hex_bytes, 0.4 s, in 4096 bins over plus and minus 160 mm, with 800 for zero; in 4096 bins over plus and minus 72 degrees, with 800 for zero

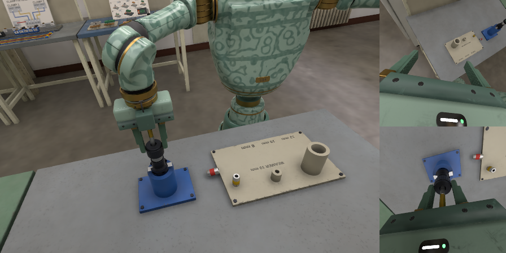R -114 335 362, 0 100 0, 98 0 21, 39. L 516 140 558, -33 73 -60, -89 -2 46, 110. Base. Camera 1363, -6 62 78, 100 9 0

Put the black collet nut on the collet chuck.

7FC8008088038028058A8800800800800800800000800800800
